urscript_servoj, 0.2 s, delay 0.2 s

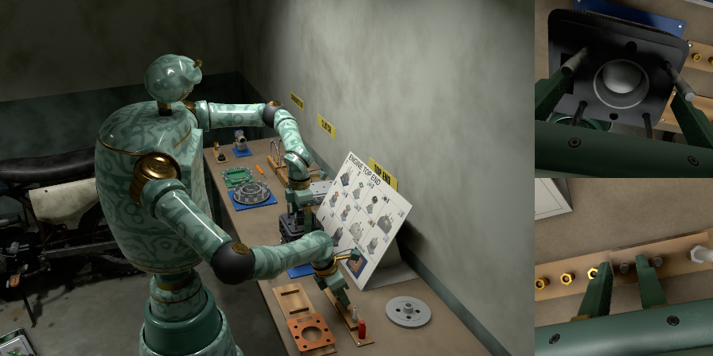R joints 71 48 -91 95 -142 64 23, 536 -246 43, 36 10 -93, 28 -96 1, 26. L joints 93 13 -99 95 -124 97 -111, 437 7 153, 1 1 -100, 27 -96 -1, 110. Torso joints 354. Base. Camera 380 -1330 976, -3 89 -45, 100 0 -6
servoj([1.2323, 0.8462, -1.5844, 1.6626, -2.4801, 1.1189, 0.4084]) # right
rq_move(194) # right
servoj([1.6250, 0.2219, -1.7325, 1.6528, -2.1680, 1.6966, -1.9438]) # left
rq_move(0) # left
set_torso([0.354])
set_base([0.000, 0.000, 0.0000])

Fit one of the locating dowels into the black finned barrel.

servoj([1.2179, 0.8403, -1.5833, 1.6582, -2.5038, 1.1101, 0.4324]) # right
rq_move(254) # right
servoj([1.7474, 0.2319, -1.6856, 1.6808, -2.0816, 1.7829, -1.9818]) # left
